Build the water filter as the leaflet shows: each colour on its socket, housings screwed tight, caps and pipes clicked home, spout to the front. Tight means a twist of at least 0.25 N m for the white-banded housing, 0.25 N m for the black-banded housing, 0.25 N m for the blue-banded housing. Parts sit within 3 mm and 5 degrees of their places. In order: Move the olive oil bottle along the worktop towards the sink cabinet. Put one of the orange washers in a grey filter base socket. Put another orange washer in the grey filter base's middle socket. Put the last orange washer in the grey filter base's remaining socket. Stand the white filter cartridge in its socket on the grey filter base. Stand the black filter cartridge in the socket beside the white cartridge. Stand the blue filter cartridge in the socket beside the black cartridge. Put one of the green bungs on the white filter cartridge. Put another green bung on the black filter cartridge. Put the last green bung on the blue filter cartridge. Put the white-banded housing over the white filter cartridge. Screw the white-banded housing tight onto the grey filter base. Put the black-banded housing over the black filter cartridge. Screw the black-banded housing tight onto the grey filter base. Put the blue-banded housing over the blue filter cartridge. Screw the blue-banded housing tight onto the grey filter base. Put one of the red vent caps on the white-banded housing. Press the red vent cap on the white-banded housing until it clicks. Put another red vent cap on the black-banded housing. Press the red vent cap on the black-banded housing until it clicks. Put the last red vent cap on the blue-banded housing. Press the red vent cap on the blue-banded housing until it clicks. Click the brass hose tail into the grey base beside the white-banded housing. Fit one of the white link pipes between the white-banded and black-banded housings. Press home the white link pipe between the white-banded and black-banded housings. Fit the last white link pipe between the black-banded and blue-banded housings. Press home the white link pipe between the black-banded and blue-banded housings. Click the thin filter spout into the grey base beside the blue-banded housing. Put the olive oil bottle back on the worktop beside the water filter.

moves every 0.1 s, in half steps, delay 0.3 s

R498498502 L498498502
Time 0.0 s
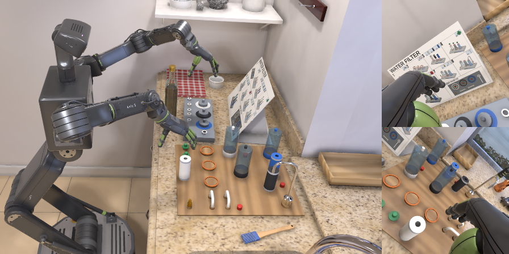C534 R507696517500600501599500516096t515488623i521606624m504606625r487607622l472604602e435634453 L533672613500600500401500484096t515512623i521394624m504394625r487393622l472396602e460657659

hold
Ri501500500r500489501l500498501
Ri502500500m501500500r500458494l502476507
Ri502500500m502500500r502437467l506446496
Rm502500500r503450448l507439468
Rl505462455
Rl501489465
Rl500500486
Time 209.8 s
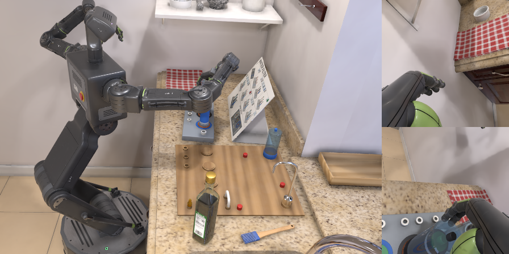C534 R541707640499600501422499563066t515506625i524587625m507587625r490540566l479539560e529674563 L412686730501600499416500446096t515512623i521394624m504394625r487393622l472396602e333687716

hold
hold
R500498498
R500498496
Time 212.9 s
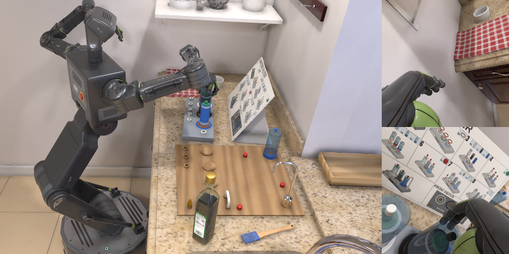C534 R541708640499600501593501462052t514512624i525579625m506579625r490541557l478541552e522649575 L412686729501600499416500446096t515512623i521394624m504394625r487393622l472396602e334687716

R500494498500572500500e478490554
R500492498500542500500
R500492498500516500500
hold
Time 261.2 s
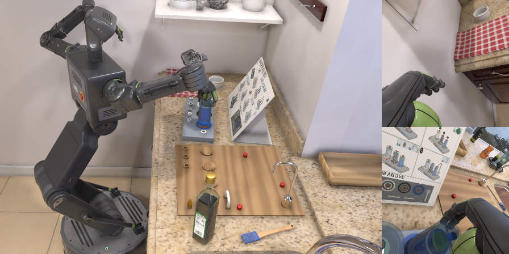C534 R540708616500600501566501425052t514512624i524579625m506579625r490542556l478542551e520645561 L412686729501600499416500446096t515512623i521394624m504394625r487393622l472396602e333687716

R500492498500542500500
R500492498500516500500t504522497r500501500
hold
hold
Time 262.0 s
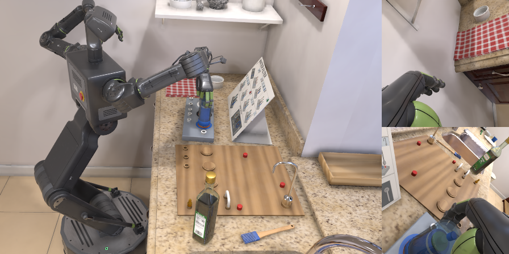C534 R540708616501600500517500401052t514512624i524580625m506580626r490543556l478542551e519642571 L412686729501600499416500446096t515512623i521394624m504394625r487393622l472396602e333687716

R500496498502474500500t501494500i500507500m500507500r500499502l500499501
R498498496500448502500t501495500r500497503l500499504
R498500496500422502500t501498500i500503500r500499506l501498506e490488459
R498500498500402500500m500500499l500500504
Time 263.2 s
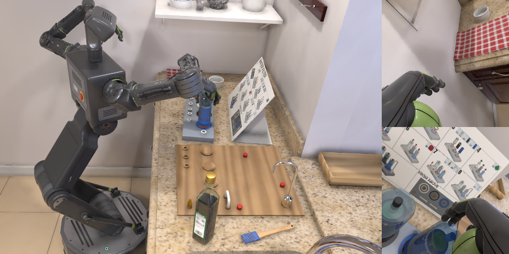C534 R540707616500600500599500516066t515506625i524587626m506587625r490540565l478540558e514650535 L412686729501600499416500446096t515512623i521394624m504394625r487393622l472396602e333687716

R502500498500412502500e486542460
R502500498500414500500
R502500500502414500500e503534490
R502500498500414500500e515538506
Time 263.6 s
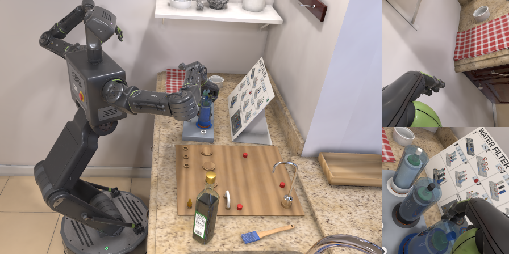C534 R540707616500600500564500577066t515506625i524587626m506587625r490540566l479539559e511661522 L412686729501600499416500446096t515512623i521394624m504394625r487393622l472396602e333687716

R502500498500412500500e526536523
R500500498500406500500
R498500500500398500500
R498498500500406500500
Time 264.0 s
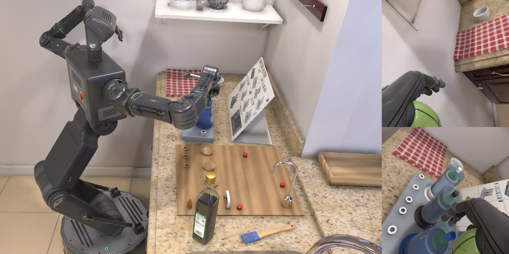C534 R540707616500600500504500600066t515506625i524587626m506587625r490540566l479539559e514669523 L412686729501600499416500446096t515512623i521394624m504394625r487393622l472396602e333687716

R500500502500424500500
R500498500500452500500
R498498498500480500500
hold
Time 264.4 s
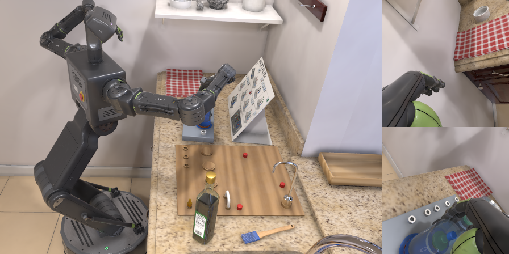C534 R540707616500600501441500580066t515506625i524587626m506587625r490540566l479539559e521670535 L412686729501600499416500446096t515512623i521394624m504394625r487393622l472396602e334687716

hold
hold
hold
R500500500500502500500t500504500i500496500m500495500
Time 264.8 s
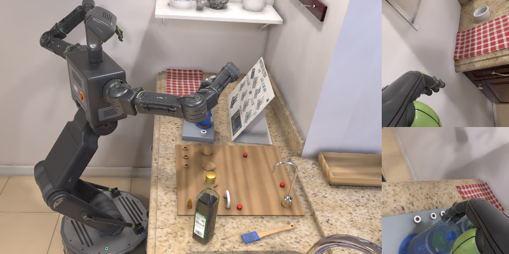C534 R540707616500600501434499575066t515506625i524587626m506587625r490540566l479539559e522670537 L412686729501600499416500446096t515512623i521394624m504394625r487393622l472396602e334687716

R500502500500504500500
R500502500500504500500t500504500i500496500m500495500
R500500498500508500500t500504500i500496500m500495500
R500500498500530498500t500504500i500495500m500495500
R500498498500556498500t500504500i500495500m501500500
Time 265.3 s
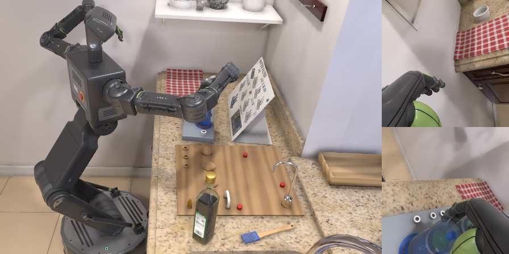C534 R540708616500600500435500576059t515509625i524584626m506583625r490540566l479539559e522670537 L412686729501600499416500446096t515512623i521394624m504394625r487393622l472396602e334687716

R498498496500580500500t501503500i500499500m500499500
R498498496502594500500t502511499i499496499m500495499r500500498l500500498e464498442
R498498498502596500500t503518498i499492499m499490498r500500497l501500497
R498498500502592500500t503520497i499490499m499489498
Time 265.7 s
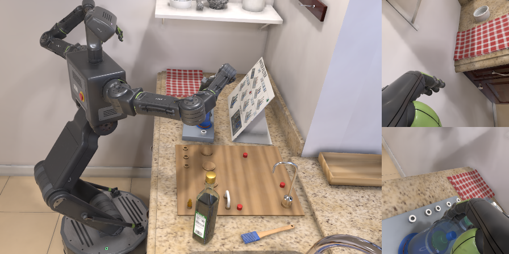C534 R540708616500600500461500592055t514511625i524581626m507581625r490540566l479539559e517671528 L412686729501600499416500446096t515512623i521394624m504394625r487393622l472396602e333687716

R498498500500588500500t503520497i499488499m500487498r500500497l501501497
R498496500500588500500r500500497
R498496500500590500500l500500498e505476513
R498496500500594500500m500488497r499500497l500500498
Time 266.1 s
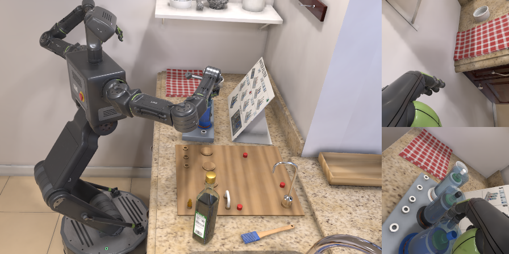C534 R540708616500600501530499595052t514514624i524581625m506580625r491540563l479539557e512670521 L412686729501600499416500446096t515512623i521394624m504394625r487393622l472396602e333687716

R498496500498598500500
R500496502498600500500t503521497r500501497l500501498e532452574
R500496502498604500500
R500494502498606498500e529450600
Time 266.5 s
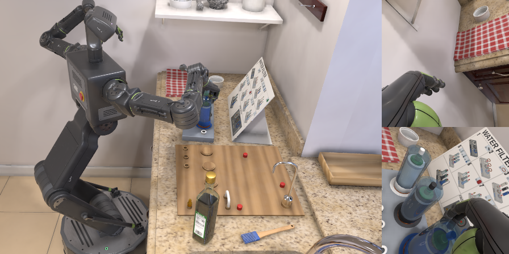C534 R540708616499600501584500555052t514513624i524580626m507580626r490540559l479540554e515664527 L412686729501600499416500446096t515512623i521394624m504394625r487393622l472396602e333687716

R500496502498606500500r499501499l500501499e521452605
R500496502498606500500e505436605
R500494500498606500500e491428602
R502494500498608500500r500502499e488446593
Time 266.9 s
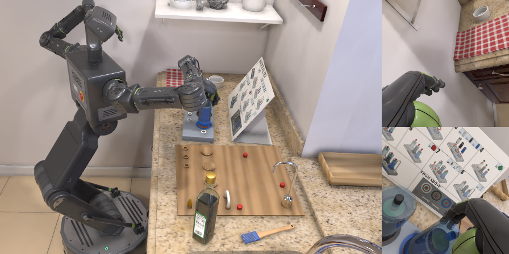C534 R540708616500600502598500480052t514513625i524580626m506579625r490541557l479541552e521654546 L412686729501600499416500446096t515512623i521394624m504394625r487393622l472396602e334687716

R502494500498604500500e487462581
R502494498498588500500e491478561
R502494498500568500500
R502492498500540500500
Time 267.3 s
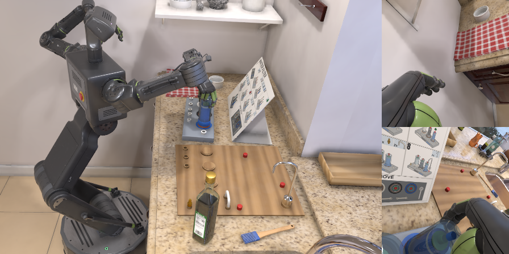C534 R540709616500600501554501416052t513513624i524580626m506579625r490543556l478541551e519643566 L412686729501600499416500446096t515512623i521394624m504394625r487393622l472396602e333687716

hold
Rt506521496
hold
R500498498
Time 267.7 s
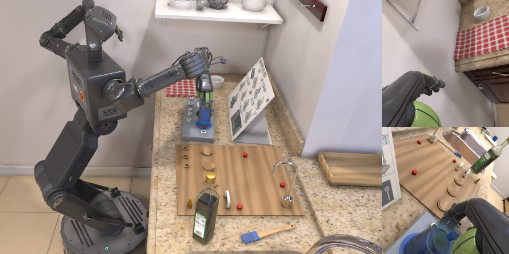C534 R540708616501600501515501401052t513513624i524580626m506579625r490543556l478541551e519642571 L412686729501600499416500446096t515512623i521394624m504394625r487393622l472396602e333687716

hold
hold
hold
R500500498
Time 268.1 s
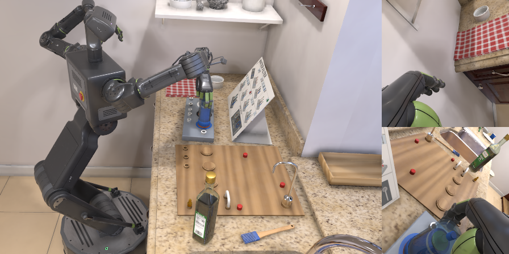C534 R540709616501600501515501401052t515513624i524580626m506579625r490543556l478541551e519642571 L412686729501600499416500446096t515512623i521394624m504394625r487393622l472396602e333687716

hold
hold
hold
hold
Rt502521497m499489497
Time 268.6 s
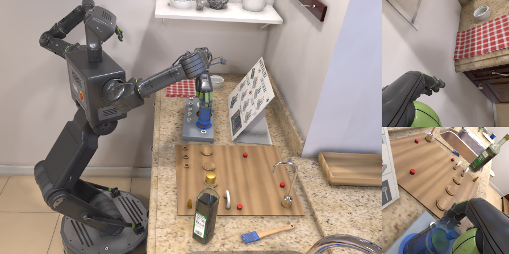C534 R540709616501600501515501401052t516513624i524580626m506579625r490543556l478541551e519642571 L412686729501600499416500446096t515512623i521394624m504394625r487393622l472396602e333687716

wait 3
R502496498500502500500t501512499i499494499m500494499
R504492498t500501500i500499500m500499500e493488505
R504492498500502500500t500498500i500502500m500502500e489482509
R502494498500498500500t501497500i500504500m500504500e491486505
R500496498500476500500t501494500i500507500m500507500r500499502l500499502e493488493
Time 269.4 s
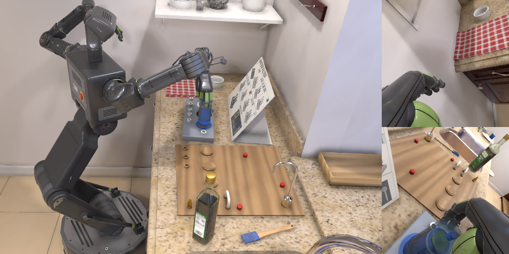C534 R540709616500600501514501401053t515512624i523580625m505579625r490543556l478541551e519642571 L412686729501600499416500446096t515512623i521394624m504394625r487393622l472396602e333687716

R500498498500448500500m501506500r500498503
R500498498500422500500t500497500i500503500r500498507l501498505
R498498496502404500500t500501500m501501500r500500504l501499503
R498498496502396500500t500501500r500499503
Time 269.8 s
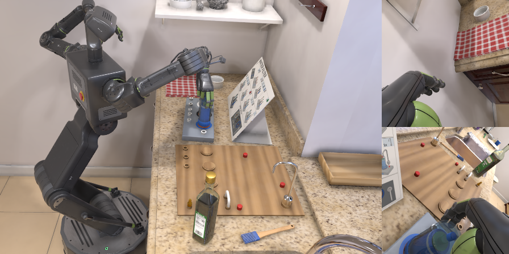C534 R540708616500600500527500404063t515507624i524586626m505585626r490543557l478541552e517639571 L412686730501600499416500446096t515512623i521394624m504394625r487393622l472396602e333687716

R498498498500396500500r500500502l500500502
R498498498500396500500
R498500498500396500500r500500502
R500500498500394500500r500500502l500500502
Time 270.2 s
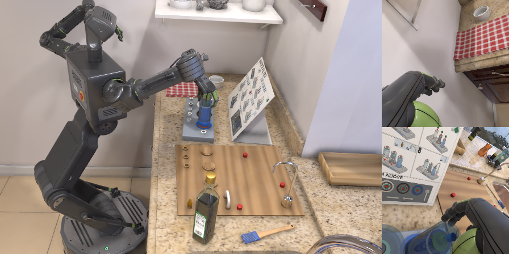C534 R540708616500600501589500454066t515506624i524587626m507587625r490541563l479539556e516641553 L412686729501600499416500446096t515512623i521394624m504394625r487393622l472396602e333687716

R500500498500396500500
R500500496500402500500r500499501
R500500496500408500500r500499501l501500501
R500500498502410500500e481540454
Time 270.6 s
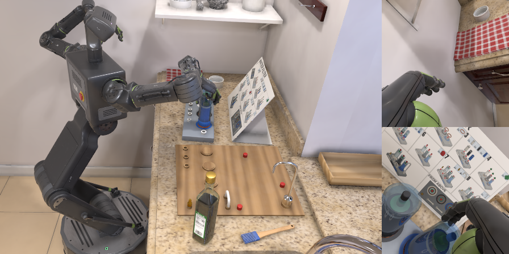C534 R540708616500600500595500531066t515506624i524587626m507587625r490541565l478539559e514653531 L412686729501600499416500446096t515512623i521394624m504394625r487393622l472396602e333687716

R500500500502414500500
R502498500500416500500e502536486
R502500498500416500500e514540504
R502500498500416500500e522540517
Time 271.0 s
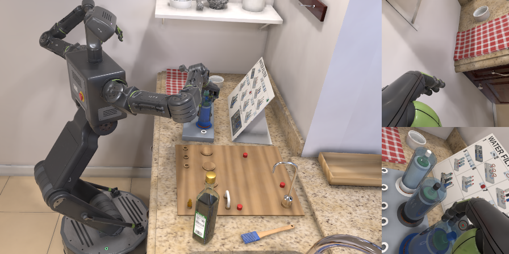C534 R540708616500600501554499584066t515506624i524587626m507587625r490540566l479539560e510662521 L412686729501600499416500446096t515512623i521394624m504394625r487393622l472396602e333687716

R502500498500408500500
R500502498500402500500
R498498500500408500500
R498498502500424500500
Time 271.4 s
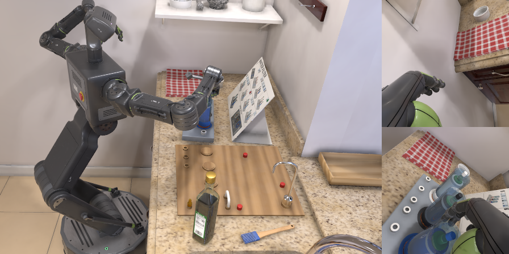C534 R540708616500600500492500600066t515506624i524587626m507587625r490540566l479539560e515670524 L412686729501600499416500446096t515512623i521394624m504394625r487393622l472396602e333687716

R500498502500454500500
R500498500500482498500
hold
R498500496500500500500
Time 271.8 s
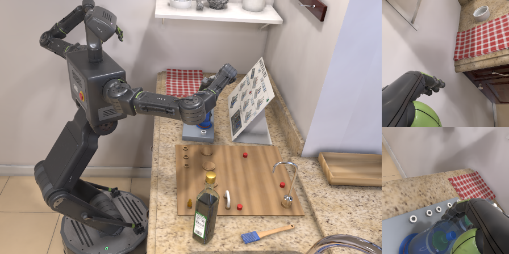C534 R540708616500600501441499581066t515506624i524587626m507587625r490540566l479539560e521670535 L412686729501600499416500446096t515512623i521394624m504394625r487393622l472396602e333687716

hold
hold
hold
R498500500500502500500t500505500i500496500m500495500
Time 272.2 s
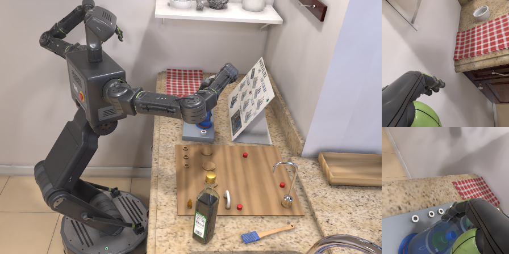C534 R540708616500600501440500580066t515506624i524587626m507587625r490540566l479539560e521670535 L412686729501600499416500446096t515512623i521394624m504394625r487393622l472396602e333687716

R498500498500504500500
R498500498500504500500t500505500i500496500m500495500
R498500498500508500500t500505500i500496500m500495500
R500498498500530500500i500495500m500495500
R500498498500554500500t500499500i500495500m500499500
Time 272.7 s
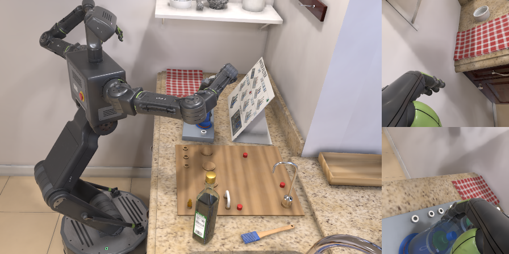C534 R540708616500600501441500581057t515511624i524583626m507582626r490540566l479539560e521670535 L412686729501600499416500446096t515512623i521394624m504394625r487393622l472396602e333687716

R498498498500576500500t501504500i500499500m500498499
R498498498500592500500t501512499i499496499m500494498r500501498l500500498
R500498498502594498500t502520498i499492499m499491498r500500497e470496459
R500498498502588498500t502521497i499490499m499490498r500500497l501500497
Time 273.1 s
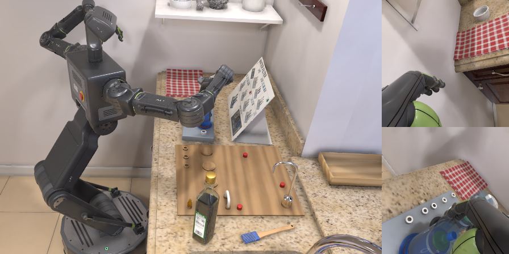C534 R540708616500600500475500597055t514511624i524581626m507581626r490540566l479539560e517671527 L412686729501600499416500446096t515512623i521394624m504394625r487393622l472396602e333687716

R498496500500588500500t502521497i499489499m499488498r500500497
R500496500500588500500r500500497l501500498
R500496500500588500500r500500497l500500498e508476517
R500496500500592500500r500500497l500500498
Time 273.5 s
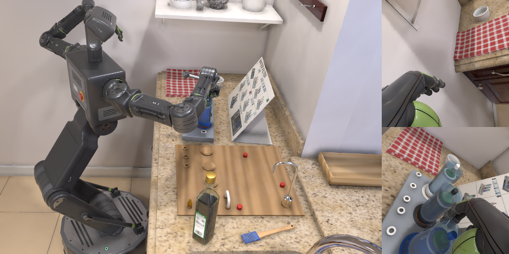C534 R540709616500600500542500591052t514514624i524581625m506581625r490540563l479539557e512670521 L412686729501600499416500446096t515512623i521394624m504394625r487393622l472396602e333687716

R500496500500598500500
R500496500500602500500r500501497l500501498e532456574
R500496500500604500500
R500494500500606500500e528452598
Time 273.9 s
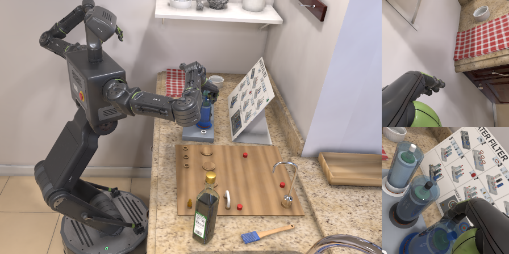C534 R540709616500600500591500543052t515514624i524581625m506580626r490540559l479539554e516664528 L412686729501600499416500446096t515512623i521394624m504394625r487393622l472396602e333687716

R500496500500606500500r499501499l500501498e519454601
R500496500500604500500e503440599
R500494498498604500500e488426595
R500494498500606500500r500501499l500501499e485442587
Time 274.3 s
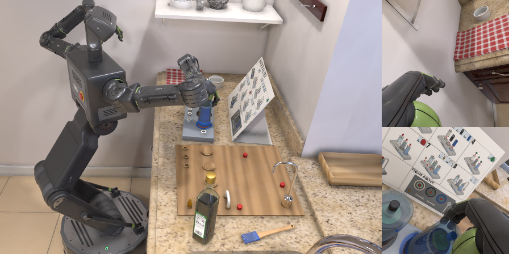C534 R540709616500600501594501467052t514513624i524580625m506580626r490541557l479541552e522654548 L412686729501600499416500446096t515512623i521394624m504394625r487393622l472396602e333687716

R500494498500602500500e488466573
R500494496500588500500e492482555
R500494496500566500500e490482541
R500494496500538500500
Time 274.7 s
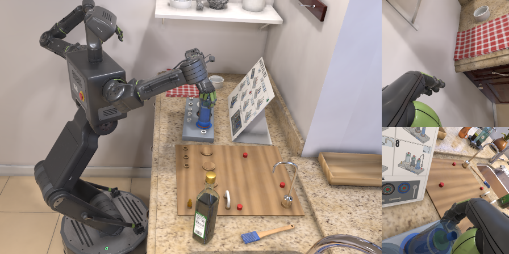C534 R540709616500600501543501410052t514513624i524580625m506580626r490542556l478542551e519643567 L412686730501600499416500446096t515512623i521394624m504394625r487393622l472396602e333687716

hold
hold
R500494498500500500500t502516498i499492499m501491498r500501500
R500494498500502500500t501505500i500497500m500497500r500501500
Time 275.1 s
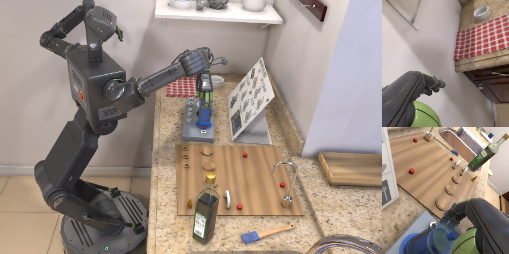C534 R540709616500600500513500401052t514513624i524580625m506580626r490542556l478542551e518641572 L412686730501600499416500446096t515512623i521394624m504394625r487393622l472396602e333687716

Rt500499500i500501500m500501500r500499500
R498494498500498500500t500497500i500503500m499503500r500499500
R498496498500476500500t500495500i500505500m500505500
R498498496502448500500t501494500i500507500m500506499r500499504l500498504e492486477
R498500496502424500500t501496500i500504500m501504499l500499503
